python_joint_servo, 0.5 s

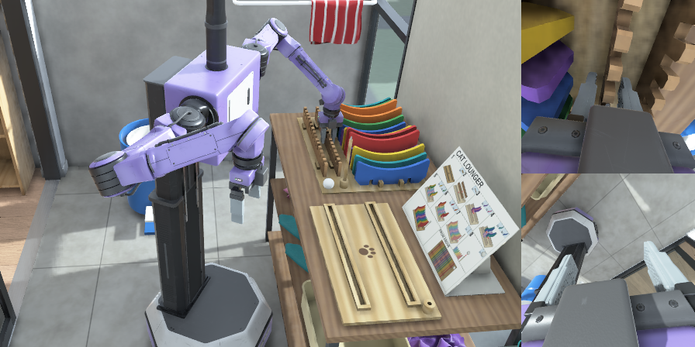R joints 76 102 132 122 -13 -146 84, 329 -428 419, 0 0 -100, 0 -100 0, 94. L joints 82 102 60 106 -83 -63 -38, 302 532 43, 0 0 -100, -88 -47 0, 32. Torso joints 830. Base. Camera 703 -1364 1244, -28 76 -59, 93 37 4
right.servo_j([1.322, 1.776, 2.309, 2.136, -0.226, -2.547, 1.463])
right.gripper.move(0.094)
left.servo_j([1.427, 1.774, 1.053, 1.845, -1.449, -1.091, -0.662])
left.gripper.move(0.032)
torso.move(0.830)
base.move(0.000, 0.000, 0.000)

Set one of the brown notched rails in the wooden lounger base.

left.servo_j([1.426, 1.774, 1.052, 1.846, -1.452, -1.089, -0.661])
left.gripper.move(0.007)
